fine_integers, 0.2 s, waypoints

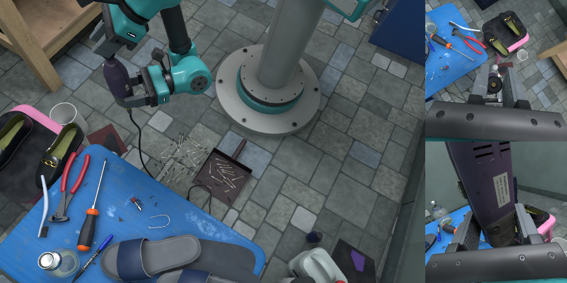R 721 -23 208, 94 -35 6, -35 -94 0, 53. L 736 -29 396, 64 -30 -71, -43 -90 0, 24. Camera 895 433 917, -32 -27 -91, -74 67 7
72102,-2287,20800,19633,-3539,20832,5325,73590,-2858,39595,26932,-6044,11188,2359

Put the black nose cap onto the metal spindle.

72053,-2282,20867,19594,-3447,20853,1391,73592,-2859,38195,26934,-6041,11202,2122
